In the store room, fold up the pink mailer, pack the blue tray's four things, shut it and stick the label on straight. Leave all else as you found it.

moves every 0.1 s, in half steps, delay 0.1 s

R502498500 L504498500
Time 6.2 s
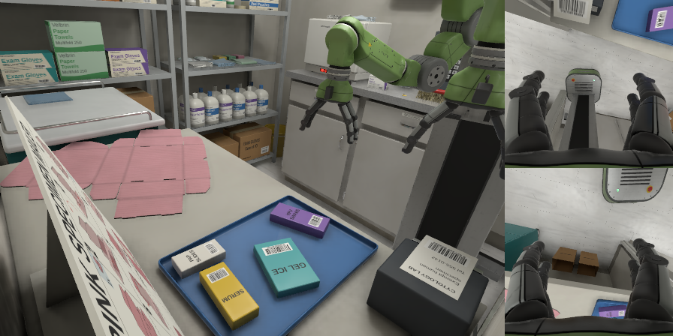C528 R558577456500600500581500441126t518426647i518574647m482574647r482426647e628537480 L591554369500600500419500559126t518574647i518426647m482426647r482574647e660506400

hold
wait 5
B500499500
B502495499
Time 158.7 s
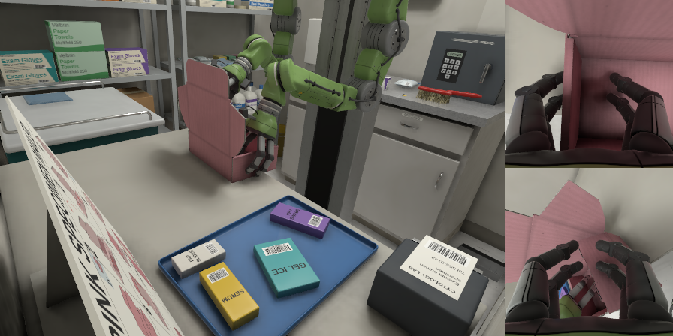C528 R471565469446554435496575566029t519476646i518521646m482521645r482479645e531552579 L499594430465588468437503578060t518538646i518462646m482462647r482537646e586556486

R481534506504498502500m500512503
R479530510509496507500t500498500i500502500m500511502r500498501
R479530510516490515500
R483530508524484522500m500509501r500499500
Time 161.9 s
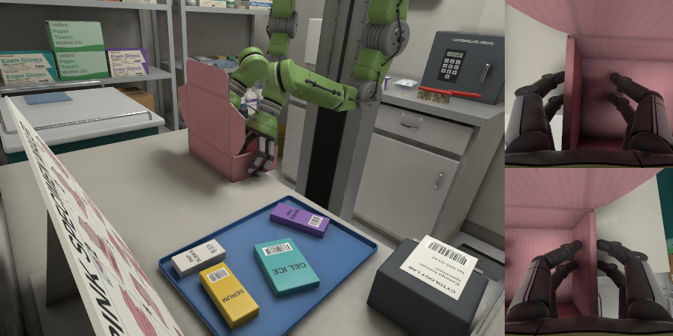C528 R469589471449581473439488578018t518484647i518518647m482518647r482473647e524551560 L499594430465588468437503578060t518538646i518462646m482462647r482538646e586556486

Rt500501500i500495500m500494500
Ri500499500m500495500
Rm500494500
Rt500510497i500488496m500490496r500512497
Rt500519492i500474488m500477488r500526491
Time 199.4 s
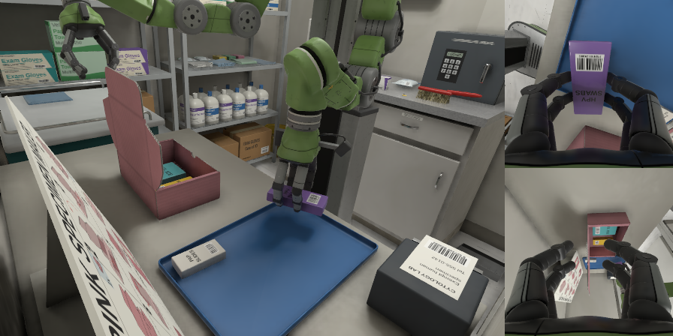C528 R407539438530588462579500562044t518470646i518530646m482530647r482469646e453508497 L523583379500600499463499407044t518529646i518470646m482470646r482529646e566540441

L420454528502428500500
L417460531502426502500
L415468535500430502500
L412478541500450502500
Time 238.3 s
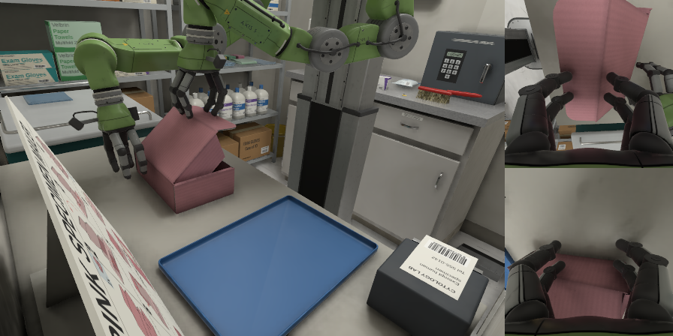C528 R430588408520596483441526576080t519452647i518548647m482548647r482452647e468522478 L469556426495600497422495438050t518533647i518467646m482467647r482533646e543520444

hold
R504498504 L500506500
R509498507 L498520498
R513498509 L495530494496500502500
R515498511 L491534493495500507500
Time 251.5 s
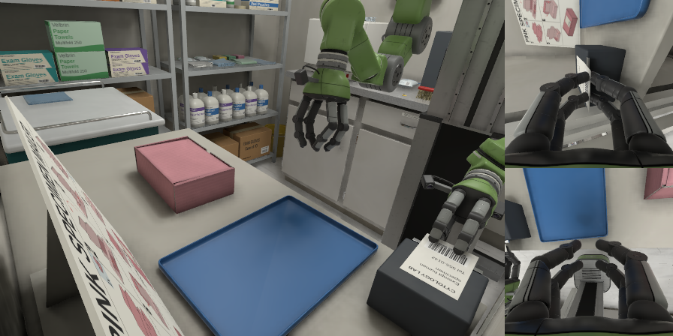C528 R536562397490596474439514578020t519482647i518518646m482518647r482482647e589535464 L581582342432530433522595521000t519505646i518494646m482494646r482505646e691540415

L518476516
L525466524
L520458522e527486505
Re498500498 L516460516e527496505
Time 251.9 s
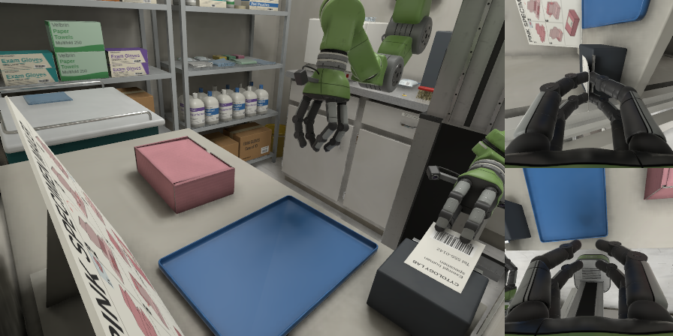C528 R536562396490596474439514578020t519482647i518518646m482518647r482482647e589535464 L585577345432531433522595522000t519505646i518494646m482494646r482505646e695537416

Re500498498 L514460515e524498504
L510448515
L504438518
L488444525500502500500
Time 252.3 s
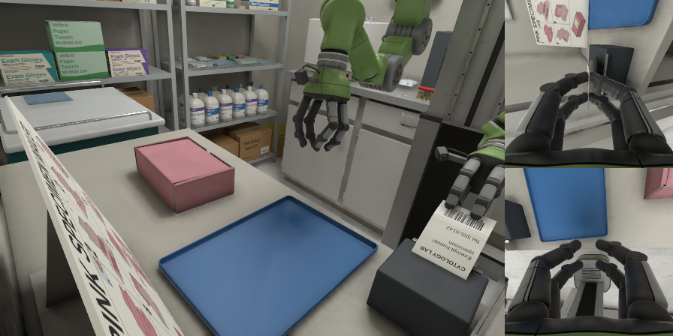C528 R536562396490596474439514578020t519482647i518518646m482518647r482482647e589535464 L587567349432531433522595522000t519505646i518494646m482494646r482505646e701535416

L469456531500504500500
L447472535498506500500
L432486539498506500500
L424496542500506500500
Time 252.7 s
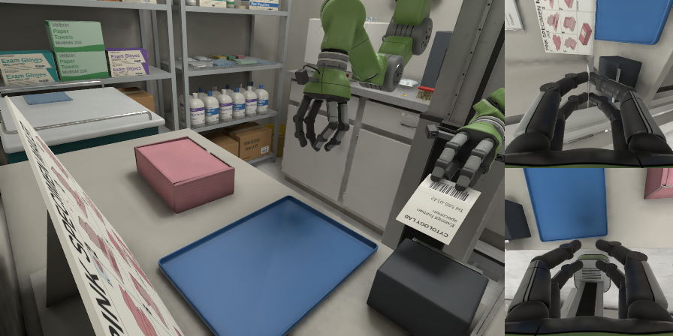C528 R536562397489596474439514578020t519482647i518518646m482518647r482482647e589535464 L580560355430531435523595521000t519504646i518494646m482494646r482505646e700534411

L422498542502506500500
L424498540500506500500
L430498539500506500500
L437496537500506500500
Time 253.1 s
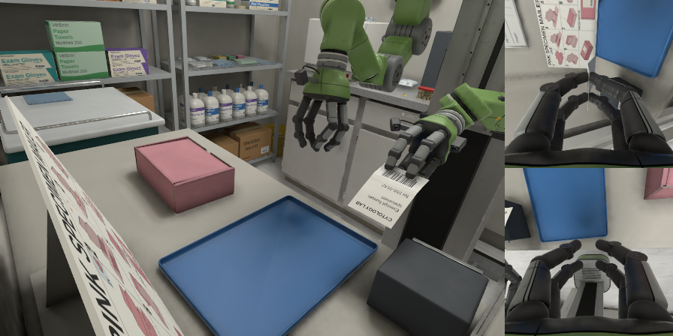C528 R536562396490596474439514578020t519482647i518518646m482518647r482482647e589535464 L563560363428531438523595520000t519504646i518494646m482494646r482505646e687539404

L445496532502506500500
L452498527502506500500
L462498522
L479500514
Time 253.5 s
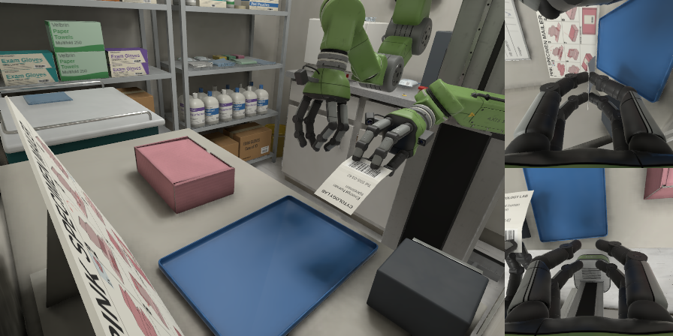C528 R536562397490596474439514578020t519482647i518518646m482518647r482482647e589535464 L552559369426531440524595519000t519504646i518494646m482494646r482505646e676541403

L495498507500502500500
hold
hold
hold
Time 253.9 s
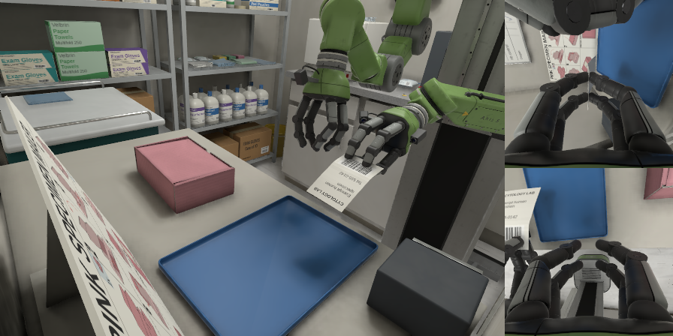C528 R536562397490596474439514578020t519482647i518518646m482518647r482482647e589535464 L550559370425531441524595519000t519504646i518494646m482494646r482505646e674541403

L502500500
B501498500
B502492500
B505484500
B507475500
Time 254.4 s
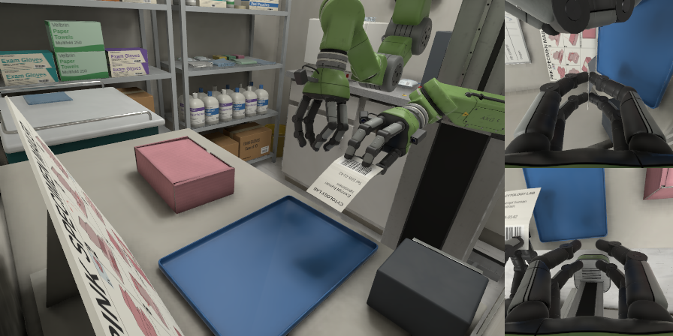C528 R535562397489596474439514578020t519482647i518518646m482518647r482482647e588535464 L549559370425531441524595519000t519504646i518494646m482494646r482505646e673541404

B510466500
B512458500
B514452500
B516446499
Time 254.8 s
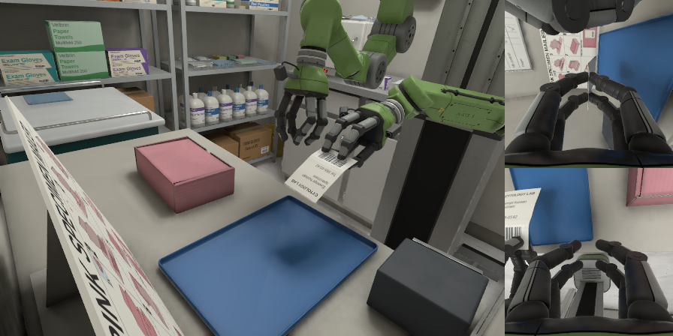C528 R524562405489596474439514578020t519482647i518518646m482518647r482482647e577535472 L538559378425531441524595519000t519504646i518494646m482494646r482505646e662541412

B517441499
B518437500
B519435500
B519434500
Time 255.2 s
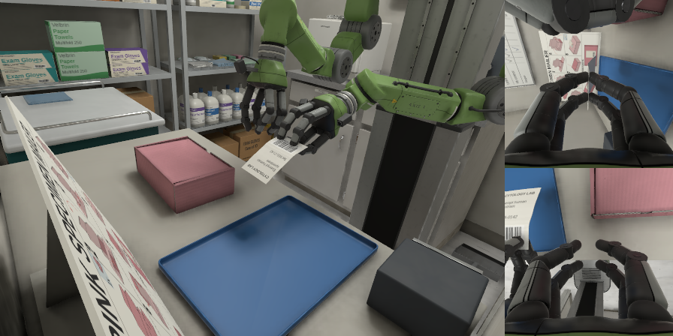C528 R504562419489596474439514578020t519482647i518518646m482518647r482482647e557535486 L518559392425531441524595519000t519504646i518494646m482494646r482505646e642541426

B519434499
B519435499
B519438499
B517442500
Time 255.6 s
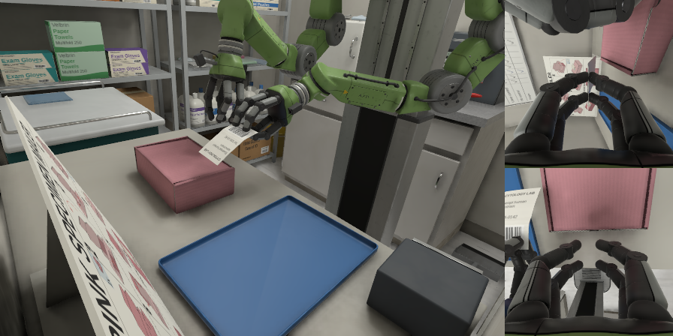C528 R480562435490596474440514578020t519482647i518518646m482518647r482482647e534535502 L494559409425531441525595519000t519504646i518494646m482494646r482505646e618541441

B515446500
B514452500
B512459500
B510467500
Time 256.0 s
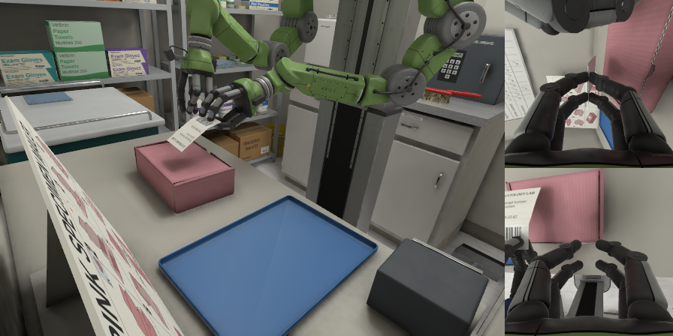C528 R460562449490596474440515578020t519482647i518518646m482518647r482482647e515535516 L475559422425531441525595519000t519504646i518494646m482494646r482505646e599541455

B507475500
B505484500
B502492500
hold
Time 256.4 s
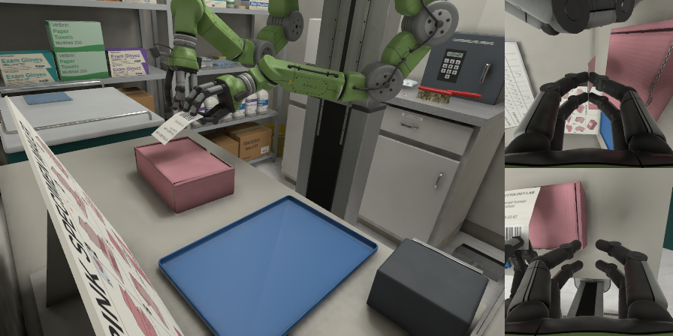C528 R451562455490596474440515578020t519482647i518518646m482518647r482482647e505535522 L465559429425531441525595519000t519504646i518494646m482494646r482505646e590541461

hold
hold
hold
hold
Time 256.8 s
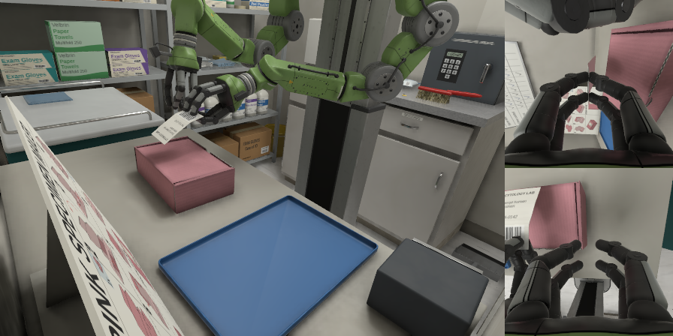C528 R451562455489596474440514578020t519482647i518518646m482518647r482482647e505535522 L466559429425531441524595519000t519504646i518494646m482494646r482505646e589541462

R489502475502500500500 L496516500
R481504448504500502500 L498530498
R477504428504500502500 L499540494
R476504426504500502500 L499538494
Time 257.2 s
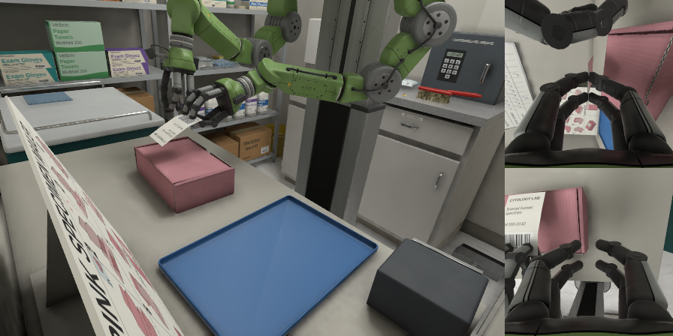C528 R449563450490596476440513579020t519482647i518518646m482518647r482482647e502534518 L465562429425531441525595519000t519504646i518494646m482494646r482505646e589542462

R476502424504500502500 L500538496
R474502424504500504500 L502532502
R476504426 L504526504
R479504428502500502500 L505524506
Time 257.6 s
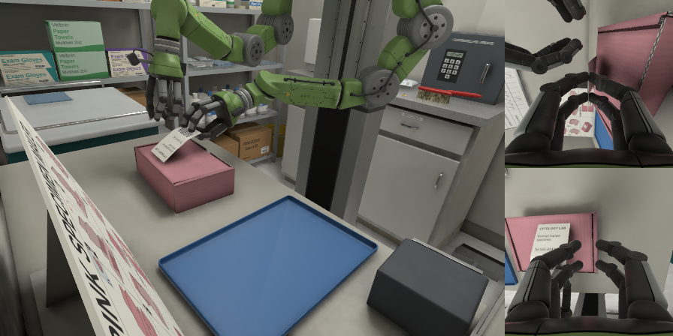C528 R443564435489597480440509579020t519482647i518518646m482518647r482482647e494529505 L464570427425531441524595519000t519504646i518494646m482494646r482505646e588543462

R491508429504500504500 L505518506
R503512431505500506500 L504514504
R516520440505498506500 L504508502
R523522447505498508500
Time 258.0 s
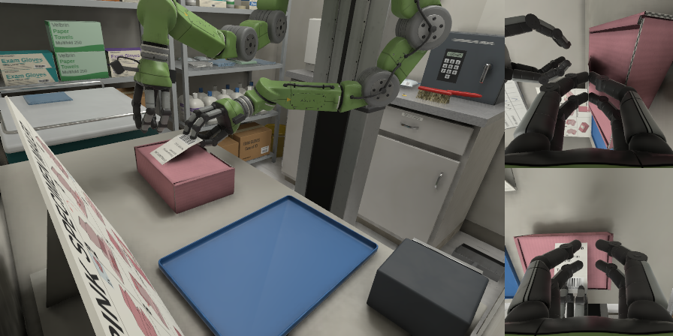C528 R441567420487598484440505579020t519482647i518518646m482518647r482482647e490524493 L465574428425531441524595519000t519504646i518494646m482494646r482505646e588544462

R524528459505500506500
R519530472502500504500
R513532485
R506532495498500502500
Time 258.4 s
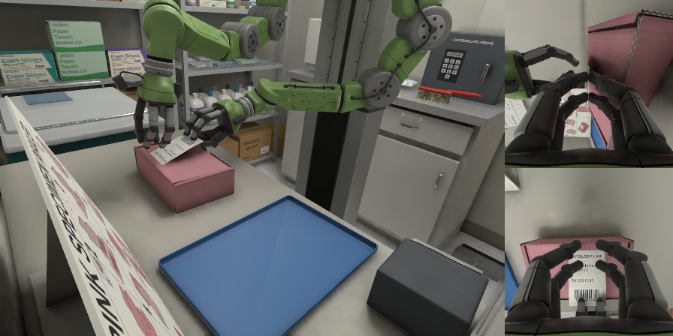C528 R445572411484598488439500579020t519482647i518518646m482518647r482482647e491522486 L465575428425531441524595519000t519504646i518494646m482494646r482505646e588545462

R502528502
R502524502
R502520502
R502516504
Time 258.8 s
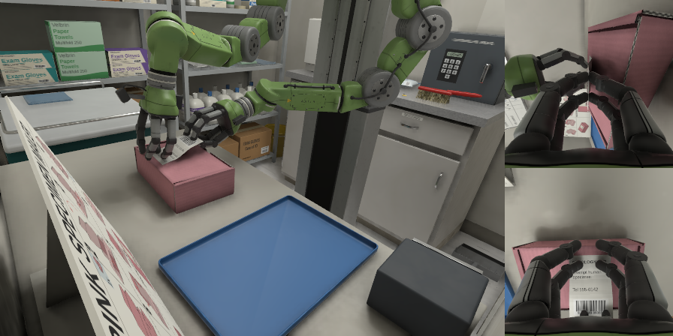C528 R445578410483598487439500579020t519482647i518518646m482518647r482482647e492524486 L465575428425531441524595519000t519505646i518494646m482494646r482505646e588545462

R509516509502500496500
R515514513505500493500 L500498502
R520514518507500493500r500498501 Lt500486492m500523486
R520514520505500493500 L500500500
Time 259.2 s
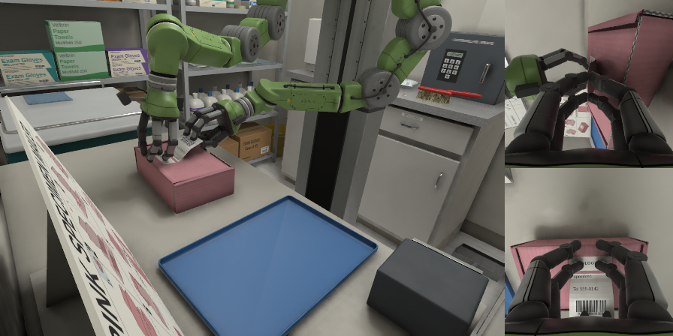C528 R446579411485598488439500579020t519482647i518518646m482517646r482484646e492524486 L465575428425531441524595519000t519504646i518494646m482494646r482505645e588545462

R520514518505500493500 L500500500
R518514516505500493500m500503502r500496502
Rm500504502
R507512507
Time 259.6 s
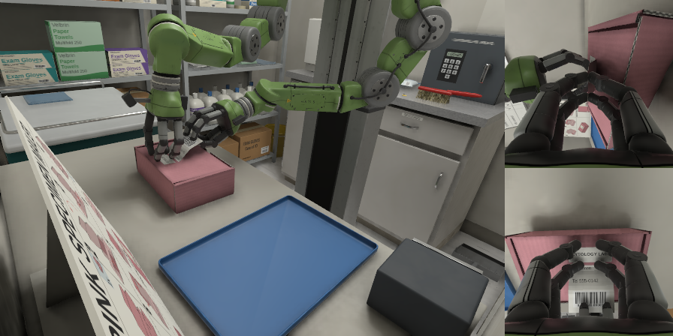C528 R450580413489599492439500579020t519482647i518518646m482516646r482484646e492524486 L465575428425531441524595519000t519504645i518494646m482494646r482504645e588545462

Rm500505502r500495502
hold
R505512506502500498500m500506502r500494502 Lt500490495i500517492m500518490r500485492
R500514504509500489500 L498494500t500497499i500506498m500507498r500495498
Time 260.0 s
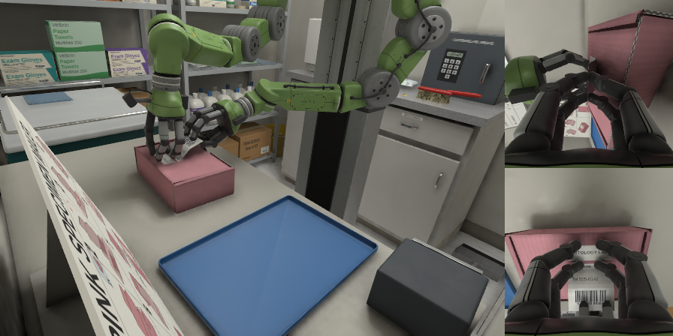C528 R450580414490599492439500579020t519482647i518518646m482516646r482484646e492524486 L465575428425531441524595519000t519504645i518494646m482494646r482504645e588545462

R498518504516500480500m500507503 L496490500t500501500i500499500m500499500r500501500
R500520504514500482500r500493503 L494486501t500501500i500499500r500501500
R503524508507500491500m500507503 L496486500t500502500i500498500m500498500r500501500
R503530510504500496500t500499500 L498488502t500502500i500498500m500498500r500502500
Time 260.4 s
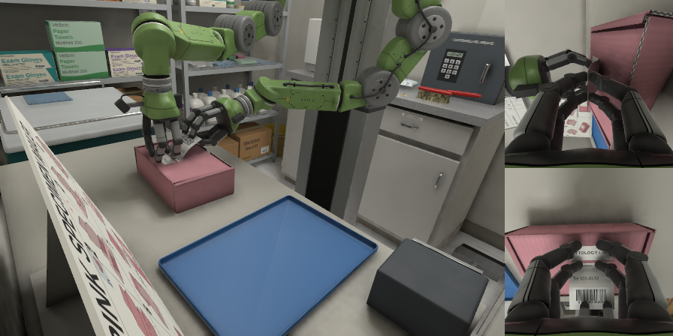C528 R450580413500600499439500579020t519483646i518518646m482517647r482482647e488517481 L464573428425531441524595519000t519506646i518492646m482492646r482506646e587544462

R505536512506500495500m500506502 L498490502t500506500i500494500m500494500r500506500
Rm500507502 Lt500512499i500489500m500489500r500513499
R505536510 L498496500500498500500t500519499i500484500m500484500r500519499
Ri500499501 L498498502500490500500t500524498i500481500m500481500r500525498
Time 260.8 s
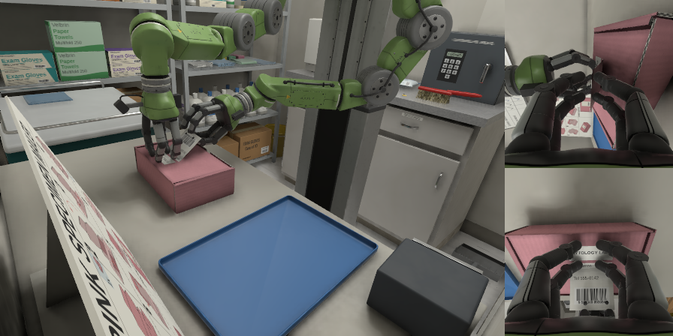C528 R450580413501600500439500579020t519483646i518518646m482517647r482482647e487516480 L464572428425531441524595519016t518516646i518485646m482485646r482516646e587544462

Ri500499502 L496500502500478500500t500523498i500485500m500485500r500524498
R503536510t500498501 L496502504500472498500t500518498m500490500r500518498
R501536508 L501500506500472498500t500511500
L505504508502472500500t500498502i500509499m500509499r500496500
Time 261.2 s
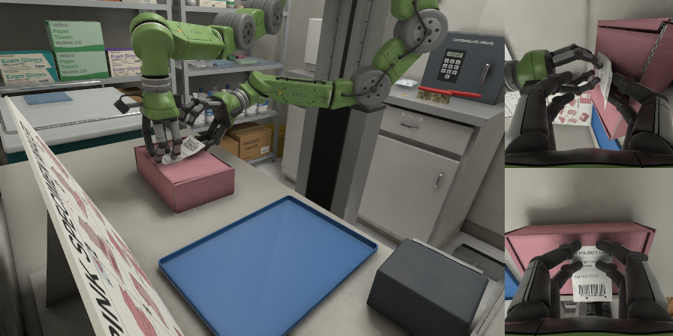C528 R450580413500600500439500579020t519482646i518518646m482518647r482482647e487516480 L464570428434531431521595522057t518541644i518468647m482468646r482539646e582544462

R499536506r500496502 L507504509502472500500t500484501i500519496m500519496r500481498
Rt500499502i500500502m500506502 L509504511502472498500t500476498i500527492m500527492r500471494
L509500509502472498500m500521493r500473493
L511498511502478498500t500489498i500511497m500511497r500481494
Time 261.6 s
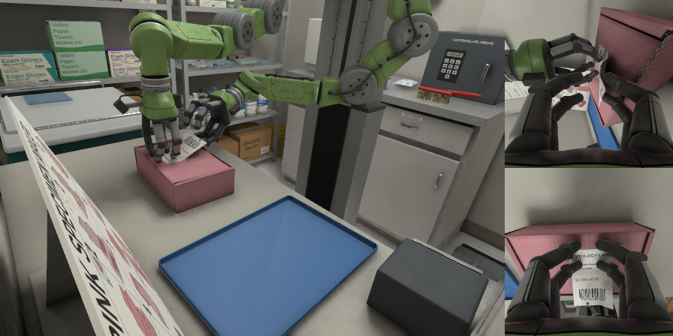C528 R449580413501600500439500580019t518482646i518518646m482520647r482481647e486516479 L466571430448530420517595525021t518525644i518488642m482488642r482524645e574544464

Rt500498501m500503502r500497501 L513496511502486500500t500496501i500502502m500502502r500491498
L516496515t500500502i500497504m500497504r500495499
Ri500501502 L520496514500496498500i500495504m500495504r500496499
Rt500498501m500502502r500498501 L519496512r500495499
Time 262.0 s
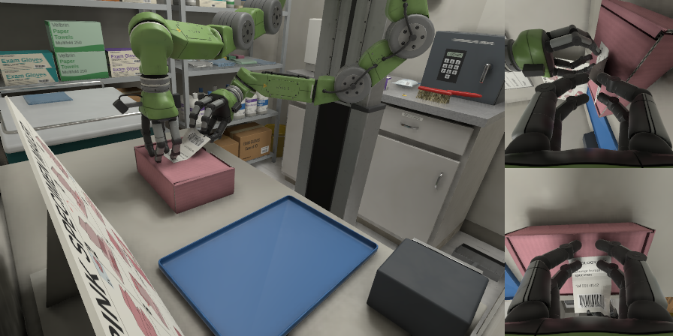C528 R449580413501600500439500580019t518482647i518517646m482520647r482480647e486515479 L469571432454531417514595527011t518519644i518493643m482493643r482523647e571544465

Rm500502501r500499501 L520496514t500501501i500497502m500497502r500493498
L519496512t500501501i500497502m500498502r500495498
Ri500502502r500501500 L517496512t500501501m500498501
L509500507t500502501i500489502m500489502r500500499
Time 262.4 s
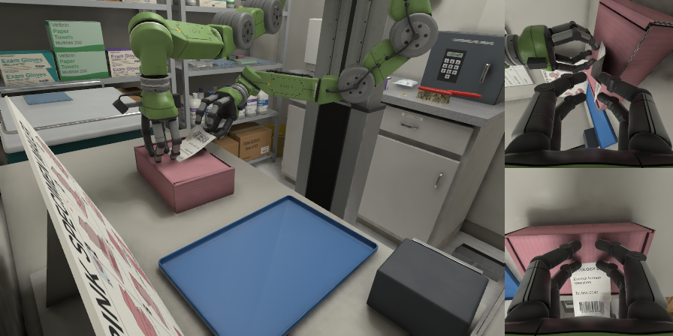C528 R449580413500600500439500580019t518482647i518517647m482520647r482480648e486515479 L473569435455531416514595527016t518521646i518489645m482489645r482521646e574543465

R501538506504498496500t500498501m500501500 L500502500t500507501i500484501m500484501r500509501
Rm500499500r500502499 Lt500512501i500481501m500480501r500516501
Ri500502502 Lt500510500i500486500r500516500
Ri500503502r500502499 Lr500513499
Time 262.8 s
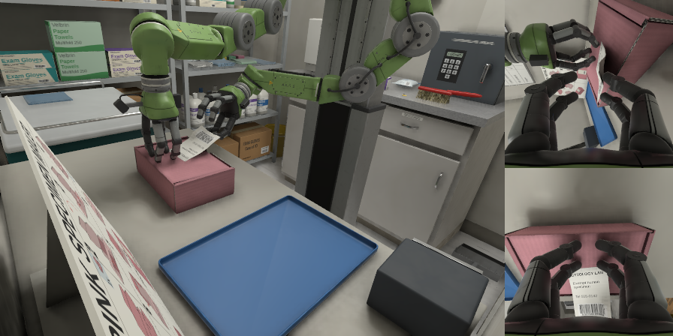C528 R449580413500600499439501579019t518482647i518517646m482520647r482481647e486516480 L474569436455531416515595527042t518530647i518472647m482472647r482530647e575543464

Rm500499500 Lr500508499
Rm500498500 L493506495
L493508493r500501500
Ri500504502 L493508491r500499500
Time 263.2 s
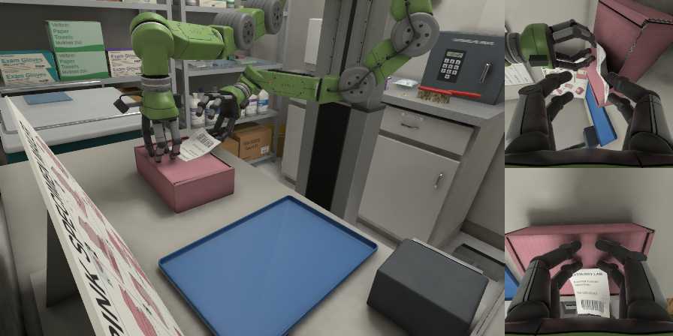C528 R449580413500600499439501579019t518482647i518517646m482520647r482482646e486516480 L474569436455531416515595527050t518533646i518467647m482467647r482540646e574543464

Rm500497500 Lr500497501
Lr500496501
Rm500496499 Lr500495501
Lr500495500
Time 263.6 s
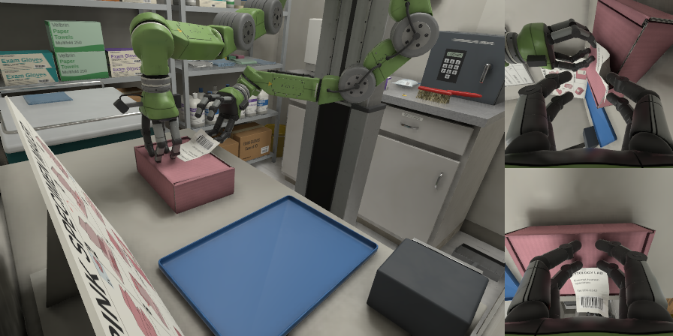C528 R449580413500600499439501579019t518482646i518517646m482520647r482482646e486516480 L474570435455531416515595527050t518533646i518467647m482467647r482537647e574543464

Lr500496500
Ri500504503m500497500 Lr500497500
R501536508t501497501m500500501
Rt501496501m500501500
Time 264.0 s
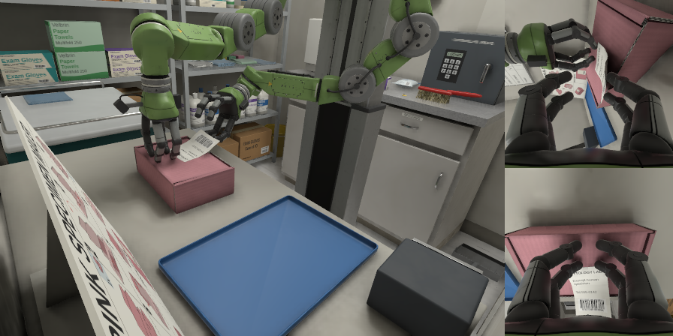C528 R449580413500600499439501579019t518483646i518518646m482516646r482482646e486516480 L474570435455531416515595527050t518533646i518467647m482467647r482533647e574543464

Rt501496502
Rm500502500
Lt500498500i500503500m500503500r500499500
R501534508i500505504 L493504495500498500500t500495500i500505500m500505500
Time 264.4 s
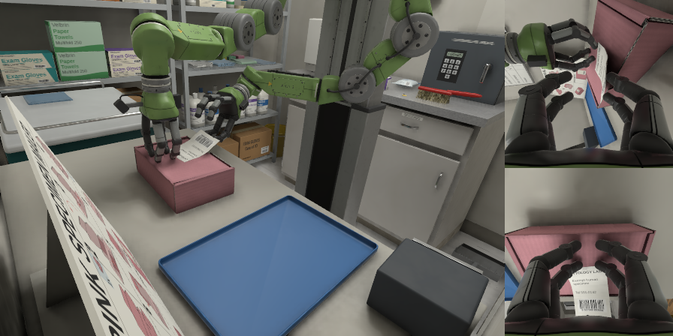C528 R449580413500600499439501579019t518482646i518518646m482517646r482482646e487516480 L474570435455531416515595527050t518533646i518467647m482467647r482532647e574543464

R503530508 L491506495500496498500m500505500
R503528508 L491508495500494498500t500495500i500505500m500505500
R503526508i500506504 L492508497500492498500t500495500i500505500m500505500
R505524508 L494508497500494498500t500495500i500505500m500505500
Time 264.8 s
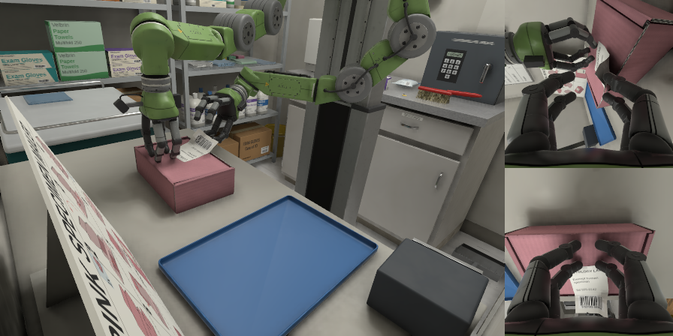C528 R449580413500600499439501579019t519482647i518517646m482517646r482482646e487516480 L473571435458531414515595527039t518527646i518472647m482473647r482531647e572543465

R505522508i500507503 L496508498500494498500t500495500i500505500m500505500
Ri500508503 L496508496500494498500t500495500i500505500m500505500
L496506498500494498500t500495500i500505500m500505500r500501500
Rt500498501i500508503 L496506498500494498500t500495500i500505500m500505500
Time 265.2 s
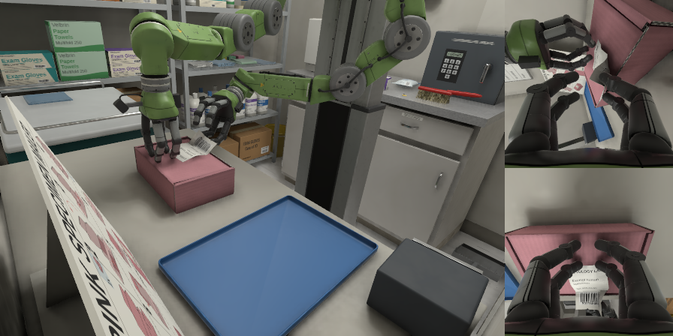C528 R449580413500600500439500579019t519482647i518516647m482517646r482482646e487516480 L472572434463531413515595527027t518521646i518478647m482478647r482531647e569543466

R505522508i500509503 L498506500t500495500i500505500m500505500
L500506500t500495500i500505500m500505500
L500506500t500495500i500505500m500505500
Ri500509503 L500506500t500495500i500505500m500505500
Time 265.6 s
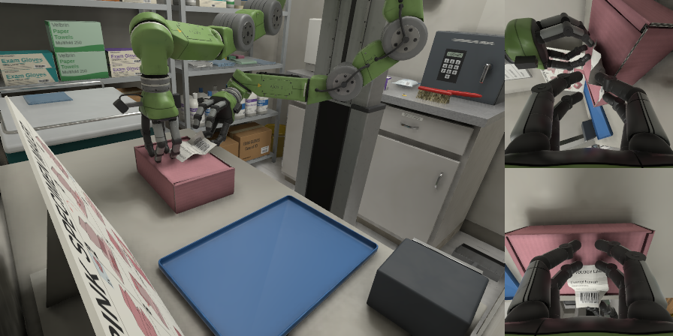C528 R449580413500600500439500579019t519482647i518517647m482517646r482482646e487516480 L472573434465531412515595528015t518515646i518484647m482484647r482531647e567543467

Ri500510503 L500506502t500495500i500505500m500505500
L500506502t500495500i500505500m500505500
L500506502t500495500i500505500m500506500
L500506502t500495500i500505500m500506500
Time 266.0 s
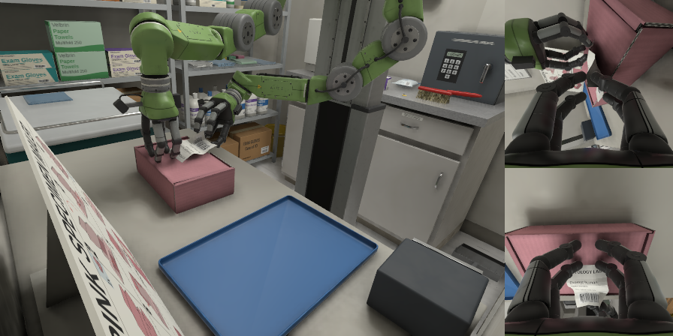C528 R449580413500600500439500579019t519482647i518517647m482517646r482482646e487516480 L472574434465531412515595528004t518509647i518489647m482490647r482531647e566543467

Ri500510503 Lt500496500i500505500m500506500
L500502500t500498499i500505498m500505498r500494499
Lt500496497i500508496m500507496r500490498
Lt500493497i500510495m500508496r500489498
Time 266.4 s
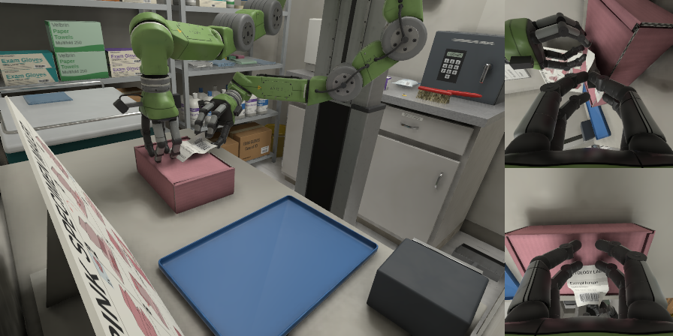C528 R449580413500600500439501579019t519482647i518517646m482517646r482482646e487516480 L472575435465531412515595528000t518506647i518493647m482496646r482529646e566543467

Ri500511503 Li500509496
Li500510496r500495499
Lt500492497i500511495m500503499r500495499
Lt500491496i500513494m500504498r500495499
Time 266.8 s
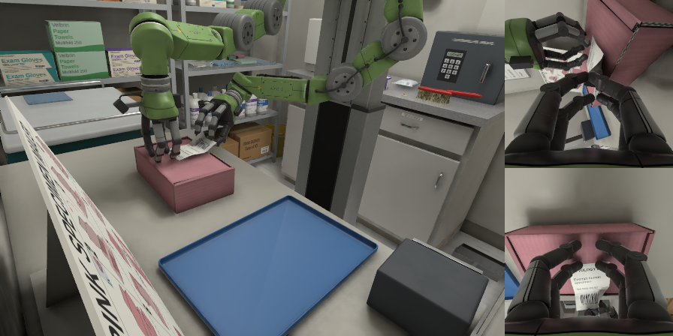C528 R449580413500600499439501579019t519482647i518518646m482517646r482482646e487516480 L472575435465531412515595528000t518505646i518493646m482503643r482520645e566543467

R500500500500500500500 Lt500490495i500515493m500505497r500494498
Lt500489495i500517493m500506497r500494498
Lt500491496i500515494m500503499r500497499
Rt500501499 Lt500494498i500510496m500498502r500501501
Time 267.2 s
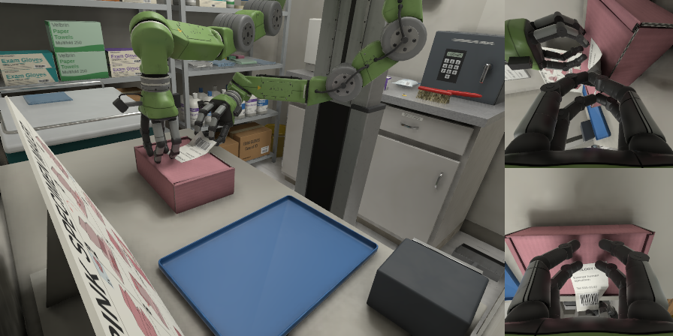C528 R449579412500600499439501579027t519480648i518523648m482517646r482482646e487517481 L472575434465531412515595528000t518504646i518494647m482506641r482517644e566543467

Rt500502499i500504501 Lt500493497i500510496r500501500
Ri500503501 Lt500495498i500508497m500496503r500503501
R500496504i500502501 Lt500495498i500506497m500496502r500504501
R502488504i500501501 Lt500496498r500503501
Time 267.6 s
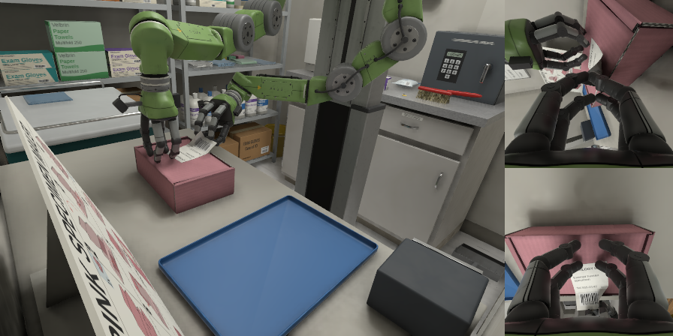C528 R449579412500600499439501579025t519481647i518523648m482517646r482482646e487516480 L472575434465531412515595528000t518505647i518493647m482504644r482519645e567543467

R502478504 L500490500500502500500i500506497
R502474502i500495498 L500474498500504500500
R498478500496500504500i500494498 L498466496500506500500
R494488497493500511500 L495468492500506500500
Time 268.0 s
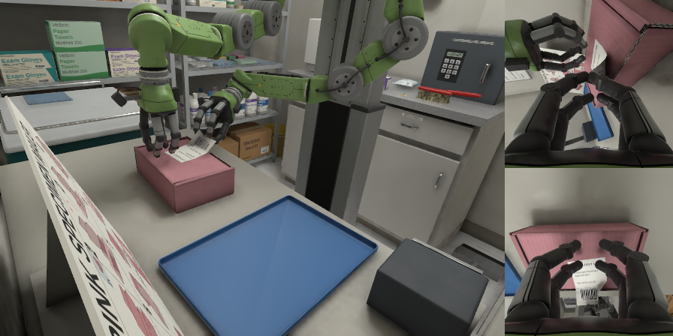C528 R449576413500600499439501579024t519482647i518522648m482517646r482482646e487515481 L471572434463531413515595528000t518505647i518493647m482501644r482521646e568543467

R492494497489500515500 L488476485500508500500t500497498
R489496495488502517500 L484484480500512500500i500506498
R489498495487502515500 L482492478498514500500t500496498i500507497m500501500r500499500
R491498495489500515500 L484500480498512502500t500493497i500510496m500504498r500496499
